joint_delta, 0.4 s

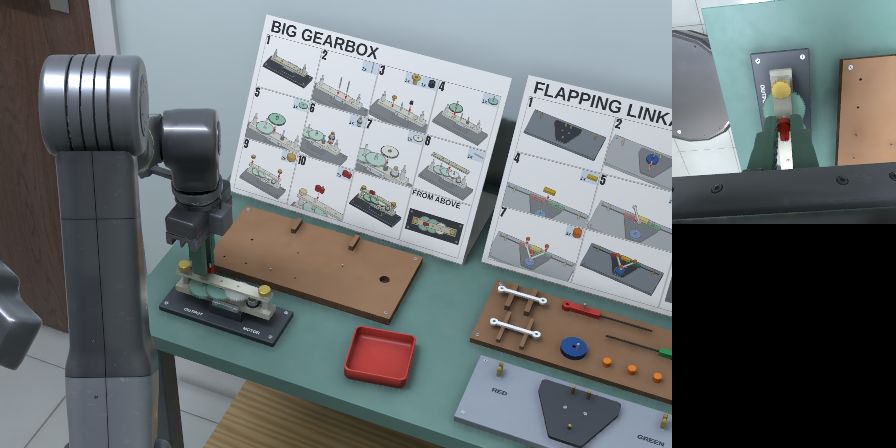R joints -24 31 92 0 57 115, 501 129 91, 0 0 -100, 100 -1 0, 12. Torso joints 380. Base. Camera -545 -489 1195, 71 28 -65, 38 -92 2

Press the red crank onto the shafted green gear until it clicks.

R500506503500492500488 B500500500
